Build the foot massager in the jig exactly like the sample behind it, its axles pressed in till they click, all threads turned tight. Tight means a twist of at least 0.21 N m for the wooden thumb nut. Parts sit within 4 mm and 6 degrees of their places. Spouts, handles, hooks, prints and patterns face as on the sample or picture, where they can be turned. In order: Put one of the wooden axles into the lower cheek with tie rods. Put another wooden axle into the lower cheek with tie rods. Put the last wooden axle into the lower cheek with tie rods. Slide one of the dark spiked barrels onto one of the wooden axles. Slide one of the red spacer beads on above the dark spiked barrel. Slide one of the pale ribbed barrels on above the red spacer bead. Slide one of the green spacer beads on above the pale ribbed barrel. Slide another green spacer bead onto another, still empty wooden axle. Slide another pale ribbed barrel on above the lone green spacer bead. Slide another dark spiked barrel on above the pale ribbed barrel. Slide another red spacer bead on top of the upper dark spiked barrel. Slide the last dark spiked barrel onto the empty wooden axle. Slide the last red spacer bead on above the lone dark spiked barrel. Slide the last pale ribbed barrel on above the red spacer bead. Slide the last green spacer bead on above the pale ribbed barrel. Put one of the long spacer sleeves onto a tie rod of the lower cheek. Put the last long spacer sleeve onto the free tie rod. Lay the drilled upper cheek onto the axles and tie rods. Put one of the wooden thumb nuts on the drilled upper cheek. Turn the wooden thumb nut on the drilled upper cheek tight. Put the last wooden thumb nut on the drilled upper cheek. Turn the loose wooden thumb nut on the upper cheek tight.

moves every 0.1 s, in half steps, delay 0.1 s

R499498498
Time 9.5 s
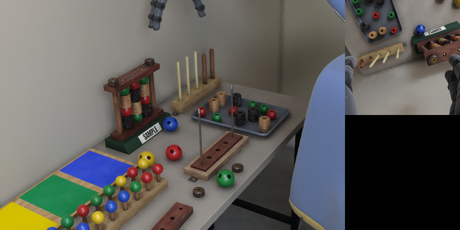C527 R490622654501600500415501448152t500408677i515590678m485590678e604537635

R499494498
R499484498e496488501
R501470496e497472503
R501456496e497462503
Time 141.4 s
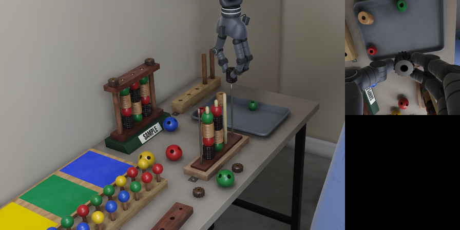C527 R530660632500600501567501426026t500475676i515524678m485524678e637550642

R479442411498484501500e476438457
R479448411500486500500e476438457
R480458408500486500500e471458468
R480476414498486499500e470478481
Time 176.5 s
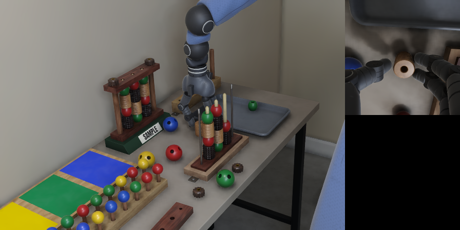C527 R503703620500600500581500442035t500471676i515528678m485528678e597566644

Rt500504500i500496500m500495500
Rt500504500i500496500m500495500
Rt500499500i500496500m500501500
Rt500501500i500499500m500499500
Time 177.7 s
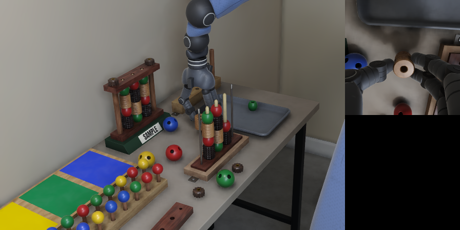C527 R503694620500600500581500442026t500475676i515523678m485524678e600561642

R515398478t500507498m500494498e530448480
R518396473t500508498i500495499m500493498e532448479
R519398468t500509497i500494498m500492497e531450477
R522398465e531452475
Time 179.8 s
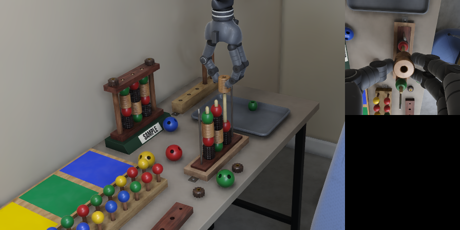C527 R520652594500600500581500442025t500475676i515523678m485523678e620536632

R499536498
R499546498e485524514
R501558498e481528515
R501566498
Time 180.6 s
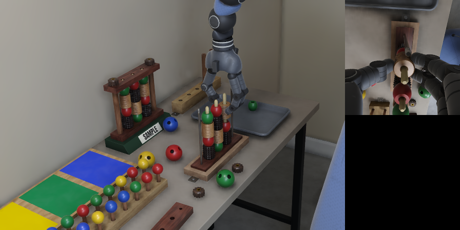C527 R520674594500600500581500442025t500476676i515523678m485523678e613547638

R501510498
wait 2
R499496498t500506498i500496499m500494499
Rt500502500i500498500m500498500
R499496498t500499500i500501500m500501500
Rt500498500i500502500m500502500
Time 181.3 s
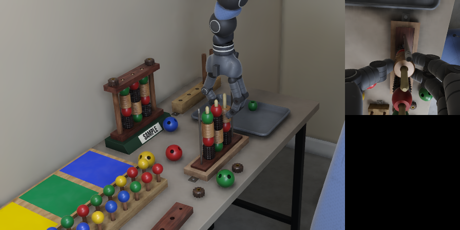C527 R521676594500600500581500442026t500475676i515524678m485524678e612549639

R499496498t500497500i500503500m500503500
R499492498t500496500i500503500m500503500
R501482498t500497500e507490494
R501468496i500502500
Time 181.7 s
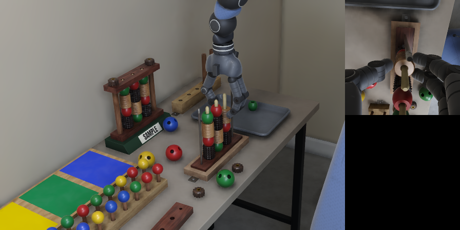C527 R520676594500600500581500442033t500472676i515526678m485527679e612549639

R501446496m500501500
R499424498t500499500i500502500
R503408505e536458478
R510404516500502500500e546458478
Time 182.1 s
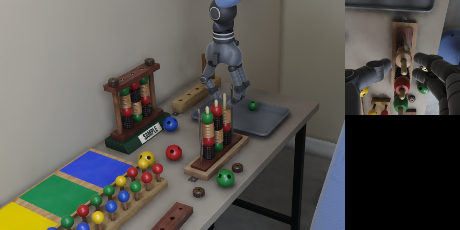C527 R521665594500600500581500442036t500470676i515529678m485529679e616543636

R527430547501504498500e560480492
R539466579499506498500e569506511
R545504592500506500500e566526522
R544530590502506499500e557534526
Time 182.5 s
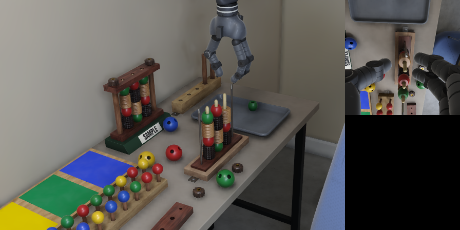C527 R526651604500600500580500439037t500469677i515530678m485529679e629538634

R542550580502506499500e543544528
R538562575502506499500e537550532
R538570573502506499500e535554532
R538572575502508499500e535554530
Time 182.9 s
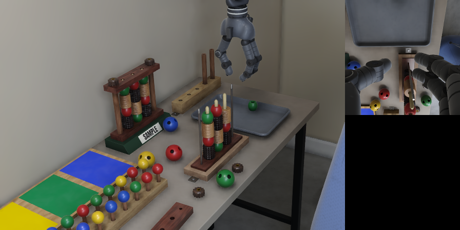C527 R535661623500600500577500436038t500469677i515530678m485529679e640547640

R538570575502508499500e534552526
R538566573502508499500e533550524
R537566571502506499500e531550523
R534564568502506501500e528548520
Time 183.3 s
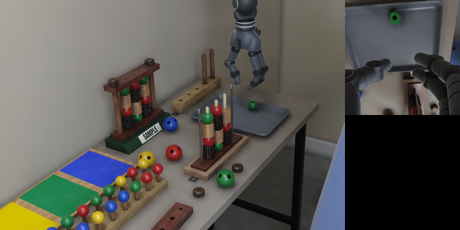C527 R543676640500600499573499432038t500469677i515530678m485529679e647558645

R530560558502506501500
R525552549502506499500e522554521
R520546536502504499500e518562522
R512542524e513550517
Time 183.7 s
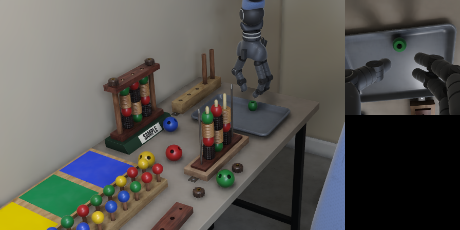C527 R550690653500600499570499429038t500469677i515530678m485529679e653568650

R506530509
R501518502
R499508498
hold
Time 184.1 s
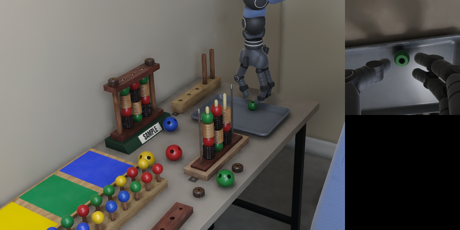C527 R552698657500600500570500428038t500469677i515530678m485529679e654574652

hold
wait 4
R499494496
hold
hold
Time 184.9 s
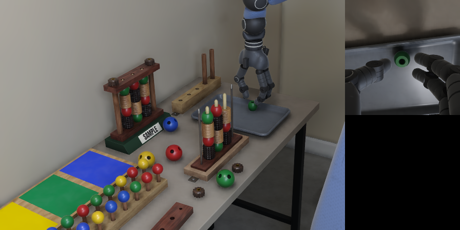C527 R552698657500600500570500428038t500469677i515530678m485529679e654575652

hold
R500510500
R499520502
R498524501
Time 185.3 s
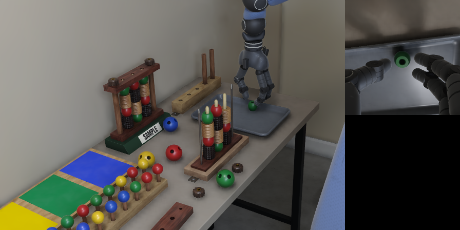C527 R552700657500600500570500428038t500469677i515530678m485529679e654575652

R498522499
R499516498
R501510498
hold
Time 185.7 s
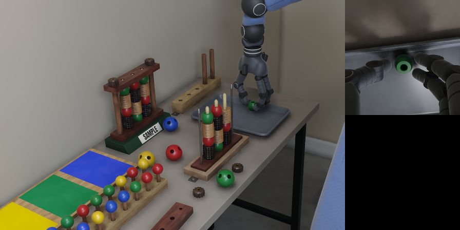C527 R551704658500600500570500428038t500469677i515530678m485529679e652578653

hold
hold
Rt500505500i500495500m500494499
R499498498
Rt500505500i500495500m500494500
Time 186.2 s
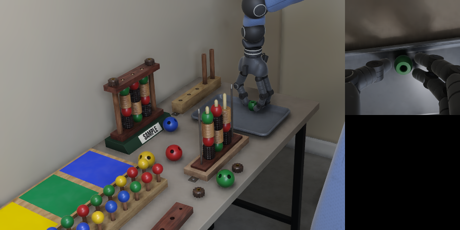C527 R551705657500600500570500428035t500470677i515529678m485528678e652578653

Rt500505500i500495500m500495500
Rt500499500i500495500m500501500
Rt500501500i500499500m500499500
Rt500504499i500498499m500496499
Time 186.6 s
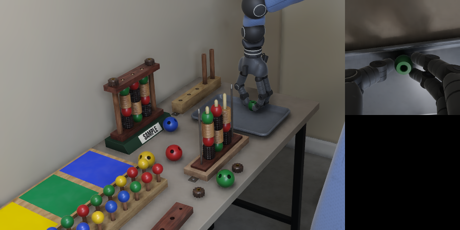C527 R551705657500600500570500428026t500475677i515523678m485523678e652578653

Rt500509497i500497498m500493498
R499488498t500507498i500497499m500495499
R499472498i500496499m500495498
R498452494t500506498m500494498e506478492
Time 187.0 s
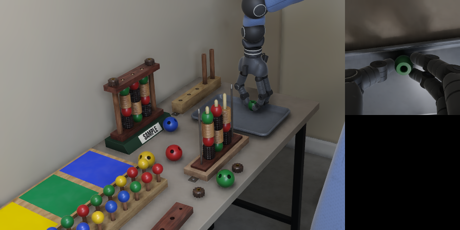C527 R551705657500600500570500428024t500476676i515522678m485522678e653578653

R497432488t500507498i500495499
R491418473
R480414454500496500500m500493498
R469416438500494500500t500509497i500494498e479454485
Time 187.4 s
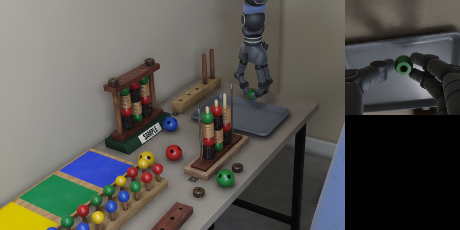C527 R551694656500600500570500428023t500476676i515522678m485522678e654572651

R464422425499494498500m500492498e469452483
R463428421499492498500e464454482
R462428419500492500500
R464428418500492500500
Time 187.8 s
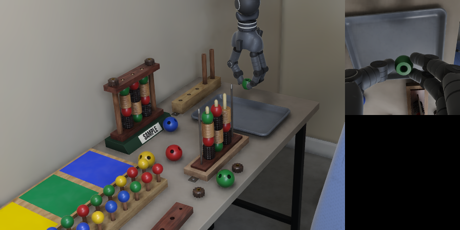C527 R543675641500600501573501432023t500476676i515522678m485522678e648561647

R464428418498494499500
R462428419498494499500e460434465
R460428419500492500500e461418452
R460434418500494500500e460436459
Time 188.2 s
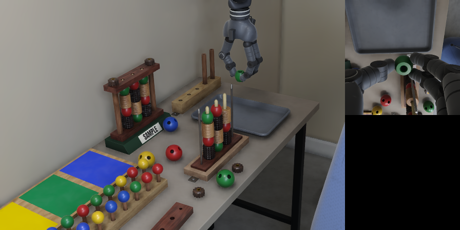C527 R535660623500600501576500436023t500476676i515522678m485522678e640549641

R461450415498496501500e457460472
R462470417498494501500e454474481
R463486423498494501500e451486486
R468500432498496501500e454496491
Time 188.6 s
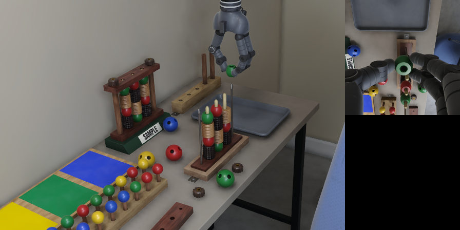C527 R526649606500600501579501439023t500476676i515522678m485522678e630537633

R476512446498496501500
R484516463
R493518481
R497512490
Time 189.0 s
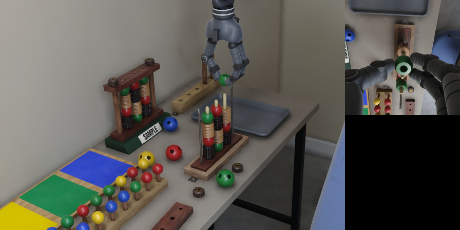C527 R521651594500600501581500441023t500476676i515522678m485522678e620536631

hold
hold
R499498498
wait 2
R499506498
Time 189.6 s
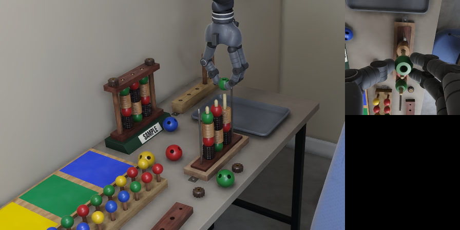C527 R520653593500600500581500441023t500476676i515522678m485522678e619537632

R500514500
R502520499
R501524498
R499530496e490514509
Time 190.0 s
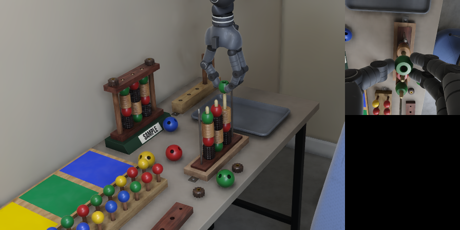C527 R520656594500600500581500441023t500476676i515522678m485522678e619539633

R499536496
R501536498
R502536499
R499526498
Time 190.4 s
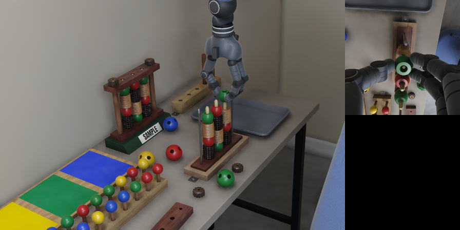C527 R520663594500600500581500441023t500476676i515522678m485522678e616542635

R499518498
R499506498
hold
hold
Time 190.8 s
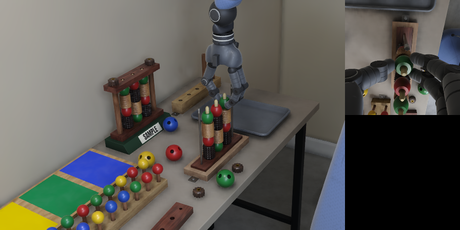C527 R521669594500600500581500441023t500477676i515522678m485522678e614545637

Rt500505499i500497499m500496499
R499496498t500501500i500499500m500499500
Rt500498500i500502500m500501500
Rt500497500i500503500m500503500
R501496498t500496500i500504500m500504500
R501492498t500495500i500505500m500506500
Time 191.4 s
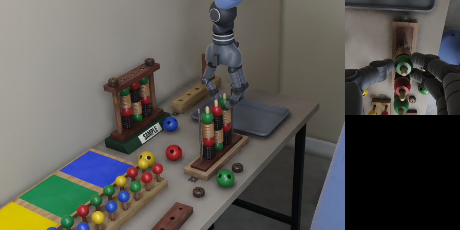C527 R520668594500600500581500441027t500474677i515524678m485524679e615545637

R499482496i500504500
R499468496i500503500
R499446498t500499500m500501499e519472485
R501428504
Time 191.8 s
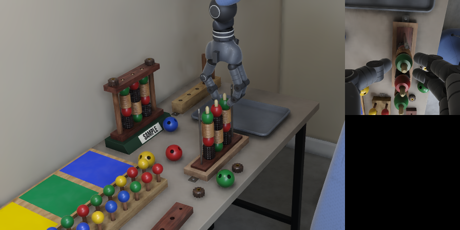C527 R520665594500600500581500441037t500470677i515528678m485530679e616543636

R497430530500498500500
R494446564499496498500
R491470591499494498500e523500502
R490492604502494499500e516508506
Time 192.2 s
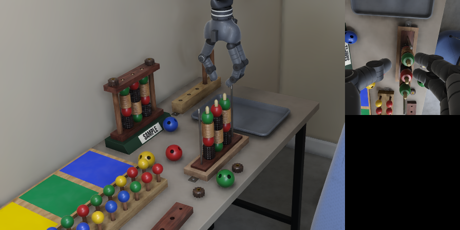C527 R520651601500600500582500443038t500469677i515529678m485530678e622538633

R491504606502494499500e509516512
R489508606502492499500e504518514
R489510606502492501500e499518513
R491512608504492501500e495518512
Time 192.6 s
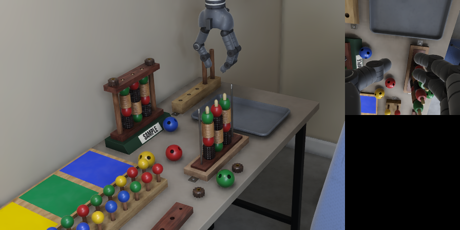C527 R518651625500600499585499447038t500469677i515529678m485530678e625540635

R491512608504492501500e488518511
R489512608502492499500e482518511
R489512608502492499500e478518510
R489512608504492501500e475520509
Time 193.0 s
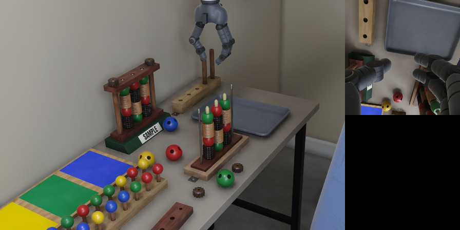C527 R516654649500600499588499452038t500469677i515529678m485530678e623543637

R491512608504492501500e469520508
R491510608502492501500e463520508
R490510604502492501500
R491512600504492501500
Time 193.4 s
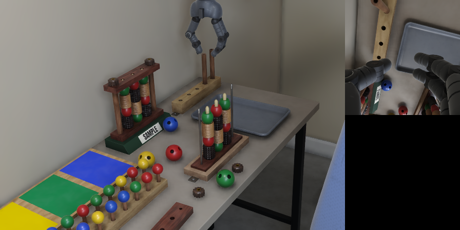C527 R513657673500600499591499458038t500469677i515529678m485530678e617546638

R490510589504494499500
R491510577502496499500
R492512562502496501500e464536512
R496514547504496501500e474542517
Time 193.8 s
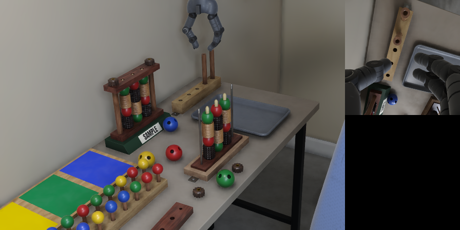C527 R512660693500600499593499462038t500469677i515529678m485530678e607551639

R499514529e481536515
R499512511
R498506501
hold
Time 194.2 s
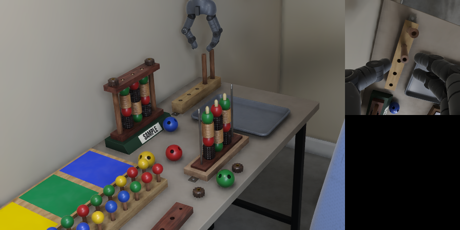C527 R511663701500600500593500464038t500469677i515529678m485530678e604556641

hold
hold
R501510498
R501526498
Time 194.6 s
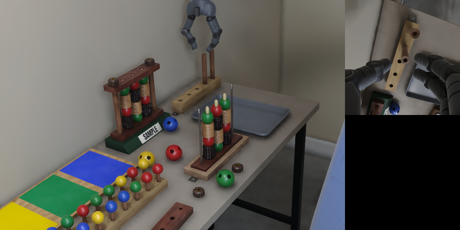C527 R511664701500600501593500464038t500469677i515529678m485530678e604557641

R501544498
R499554498
R501560498500500500500
R501560498e499560527
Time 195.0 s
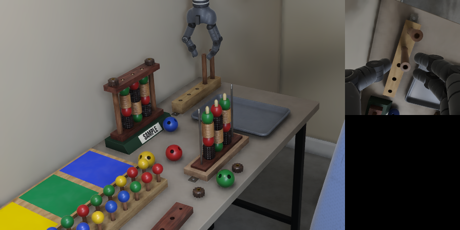C527 R511673701500600501593500464038t500469677i515529678m485530678e605561644

R501552498e500558525
R501540498
R499524496
R499514496
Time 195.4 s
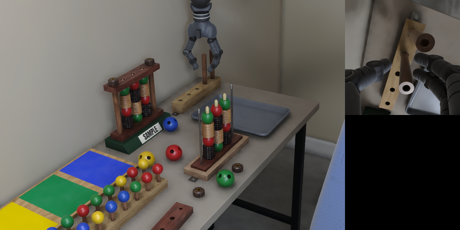C527 R511685701500600500593500464038t500469677i515529678m485530678e605570648

R501508496
R501502498
hold
hold
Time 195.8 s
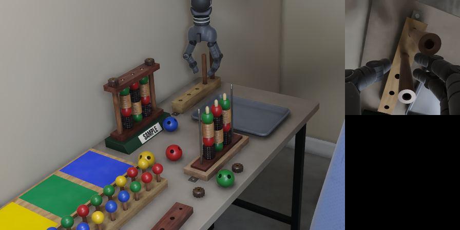C527 R511688701500600500593500464038t500469677i515529678m485530678e605572648

R498496494
R498496492
hold
hold
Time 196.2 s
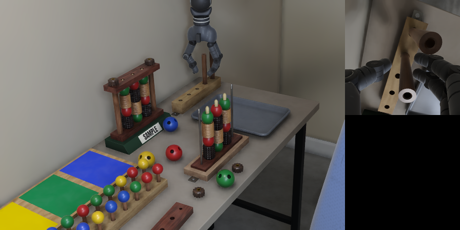C527 R511688700500600500593500464038t500469677i515529678m485530678e605572648

hold
Rt500505500i500495500m500496500
hold
Rt500505500i500495500m500496500
Rt500505500i500495500m500496500
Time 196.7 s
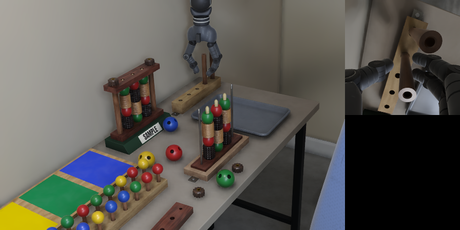C527 R511688700500600500593500464030t500474677i515525678m485527678e605572648

Rt500505500i500495500m500496500
Rt500505500i500495500m500496500
Rt500505500i500495500m500496500
Rt500505500i500495500m500496500
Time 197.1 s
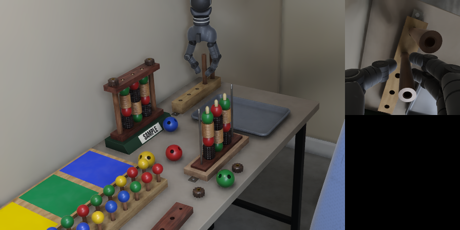C527 R511688700500600500593500464019t500480677i515520678m485522678e605572648

Rt500505500i500495500m500496500
Rt500505500i500495500m500496500
Rt500505500i500495500m500496500
Rt500505500i500495500m500496500
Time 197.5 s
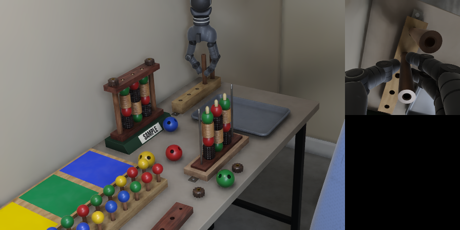C527 R511688700500600500593500464008t500485677i515514678m485517678e605572648

Rt500501499i500499499m500501500
Rt500503498i500497498m500498499
Rt500506497i500495497m500496498
Ri500495498
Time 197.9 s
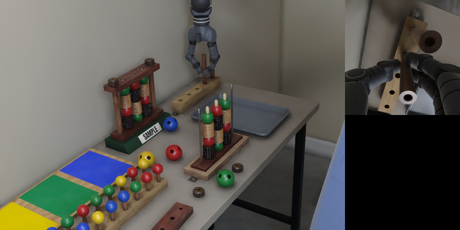C527 R511688700500600500593500464006t500487676i515513678m485517678e605572648

R501486496
R501472496
R501452496
R499432496m500496499
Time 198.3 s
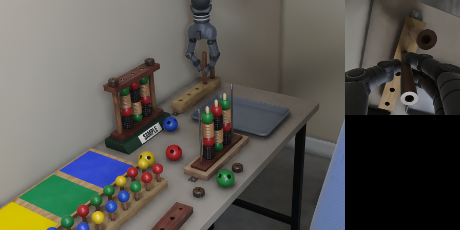C527 R511684700500600500593500464005t500487676i515512678m485516678e606571648

R501418481
R506416453500498500500
R512422427499496498500
R515440409499496498500e534460487
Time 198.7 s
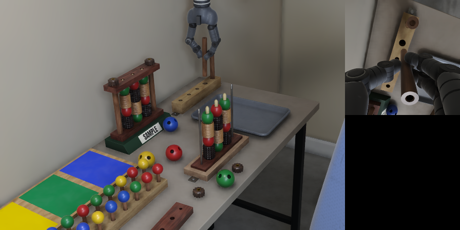C527 R512668694500600501594501465004t500487676i515512678m485516678e609562645

R515454399498494499500e537466490
R514458395498494499500e535474493
R514460395498494499500e533476491
R515460393498494501500e530472488
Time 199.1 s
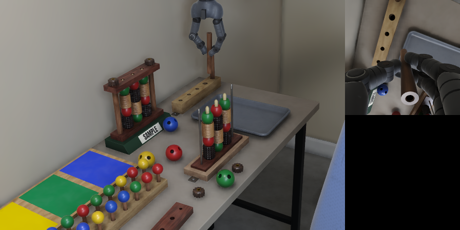C527 R515658673500600501595500468004t500487676i515512678m485516678e619554643

R515458393498494499500e524454475
R515456393498494499500e520452472
R515458393498494499500e519464478
R516460395
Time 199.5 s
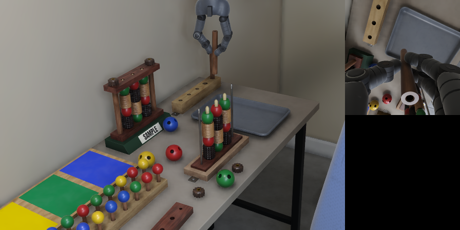C527 R518649650500600501596500473004t500487676i515512678m485516678e626544638

R516460396498496499500
R516458395498494499500e513472480
R514458395498494499500e513448462
R514460397498494499500e510450460
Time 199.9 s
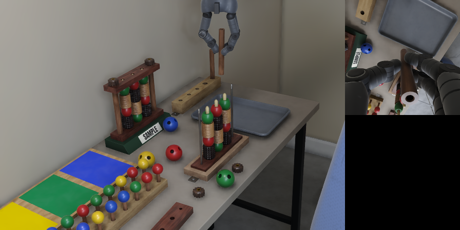C527 R522641629500600501597500476004t500487676i515512678m485516678e630537633

R513462401498494501500e509466473
R513466416498496501500
R511472431498496499500
R506478443
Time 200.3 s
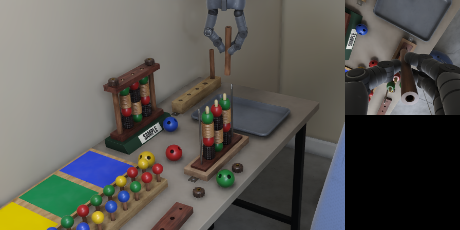C527 R525633610500600501598501480004t500487676i515512678m485516678e633528626

R504482453498498499500
R504488468
R503492481
hold
